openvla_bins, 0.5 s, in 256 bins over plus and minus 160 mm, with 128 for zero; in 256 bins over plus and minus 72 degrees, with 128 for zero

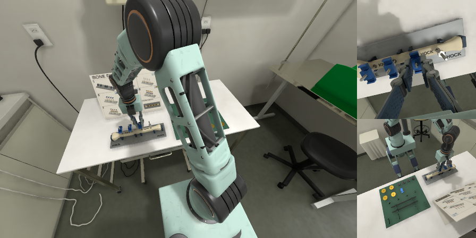R -227 27 689, 1 64 77, 97 -19 16, 17. Base. Camera 1421, 0 -64 -76

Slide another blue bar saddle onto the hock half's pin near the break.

128 130 131 128 128 128 0 128 128 128
